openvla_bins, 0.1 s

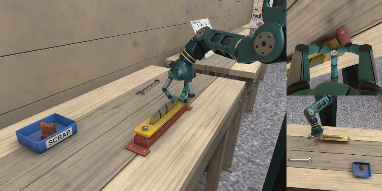R 141 19 822, -1 92 40, 100 2 -3, 21, tips 0 -19 136, 16 9 136, -17 10 136. Base. Camera 389, 1 -92 -40

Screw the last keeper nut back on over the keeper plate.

128 128 128 129 96 115 22 128 130 127 126 127 126 130 127 126 128 128 128
